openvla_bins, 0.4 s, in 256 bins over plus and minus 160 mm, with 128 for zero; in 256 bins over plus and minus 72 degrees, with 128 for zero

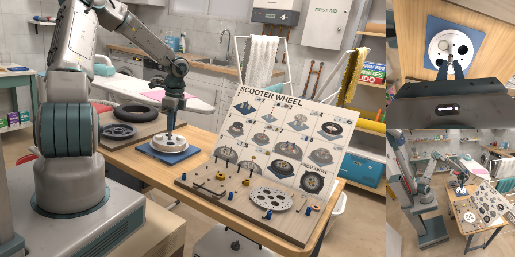R -81 -6 1077, -11 93 35, 28 -31 91, 15. Base. Camera 482, 10 -93 -35

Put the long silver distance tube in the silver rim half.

127 140 133 128 128 128 0 128 128 128
